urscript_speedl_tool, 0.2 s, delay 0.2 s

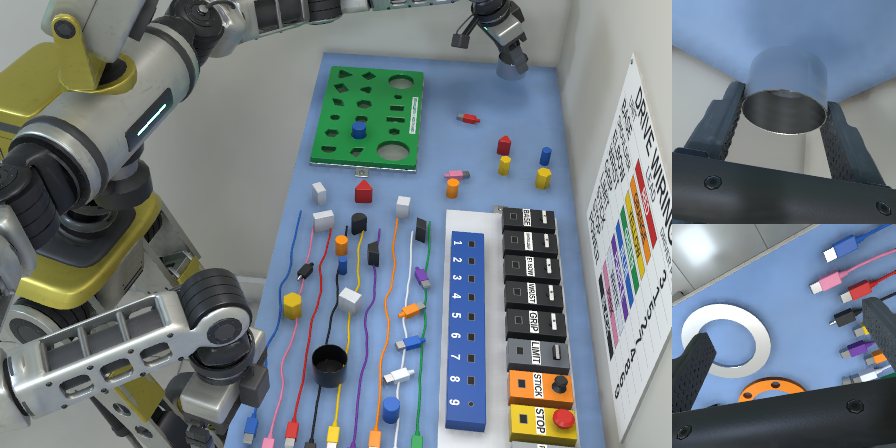R -120 818 522, 0 100 0, 36 0 93, 110. L 344 860 1372, 44 88 17, -36 0 93, 56. Base. Camera 1800, 0 69 72, 100 0 0

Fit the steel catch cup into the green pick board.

speedl(in_tool([0.000, 0.000, 0.000, 0.00, 0.00, 0.00]), a=5) # right
rq_move(0) # right
speedl(in_tool([0.192, -0.114, -0.104, 0.32, 0.00, 0.64]), a=5) # left
rq_move(147) # left
set_base([0.000, 0.000, 0.00])
